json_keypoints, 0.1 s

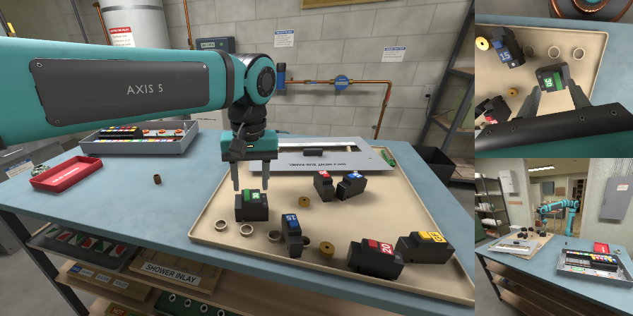R 505 -40 979, 0 0 -100, -61 79 0, 53. Base. Camera 191 -280 1268, 66 57 -49, 63 -78 -6
{"arm": {"points": [505.6, -40.1, 1098.8, 527.8, -69.2, 978.9, 483.0, -11.7, 978.8]}, "base": [0.0, 0.0, 0.000]}

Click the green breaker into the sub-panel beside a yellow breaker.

{"arm": {"points": [504.8, -40.2, 1075.8, 526.9, -69.3, 955.9, 482.2, -11.7, 955.8]}, "base": [0.1, 0.1, 0.000]}
